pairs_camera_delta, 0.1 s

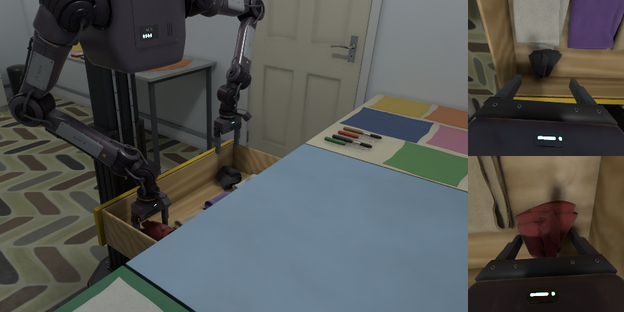R -264 240 1233, -2 90 44, -62 34 -71, 100. L -26 -38 1497, -3 89 45, -65 33 -69, 100. Base. Camera 1425, 2 -90 -45

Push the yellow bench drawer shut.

R: position x=+0 y=-1 z=+0 grip=+10 | L: position x=+0 y=+0 z=+0 rotation rx=+0.1 ry=+0.1 rz=-0.1 | base forward=+0 left=+0 turn_left=+0.0
